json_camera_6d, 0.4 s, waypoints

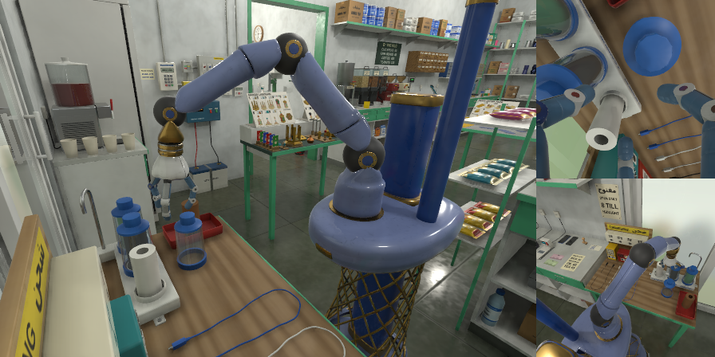R -260 78 722, -11 94 33, 91 22 -34, 72, tips 0 -43 146, 38 22 146, -38 22 146. Base. Camera 559, 1 -93 -37
{"arm": {"position": [-0.260, 0.078, 0.722], "rotation": [0.397, -0.263, 0.879, 0.912, 0.223, -0.345], "gripper": 0.072, "thumb": [0.000, -0.043, 0.146], "index": [0.038, 0.022, 0.146], "middle": [-0.038, 0.022, 0.146]}, "base": [0.000, 0.000, 0.000]}

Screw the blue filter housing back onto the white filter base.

{"arm": {"position": [-0.242, 0.073, 0.776], "rotation": [0.294, -0.343, 0.892, 0.956, 0.116, -0.271], "gripper": 0.053, "thumb": [0.000, -0.037, 0.145], "index": [0.031, 0.018, 0.145], "middle": [-0.031, 0.018, 0.145]}, "base": [0.000, 0.000, 0.000]}
